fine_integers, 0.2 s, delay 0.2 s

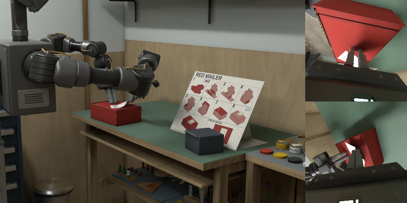R 595 88 120, 4 68 -73, -4 -73 -68, 0. L 549 212 94, 6 -44 -90, 99 12 0, 12. Base. Camera -406 -1869 530, 49 85 -19, 87 -50 0
59515,8810,12009,-23932,669,-325,0,54894,21174,9449,18332,20748,-4221,1228,0,0,0

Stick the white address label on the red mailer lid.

58923,8943,12838,-24324,-168,-2486,46,54917,20990,8706,18420,20750,-4307,1217,-9,0,7
